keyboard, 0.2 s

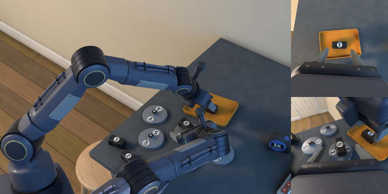R 10 1253 1094, -38 53 76, 89 0 45, 104. L 72 1225 1182, 33 86 38, 74 1 -67, 72. Camera 2162, -8 70 71, 99 11 0

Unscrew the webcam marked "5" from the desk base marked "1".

R> d1 f13 L> a24 r16 s28 e4
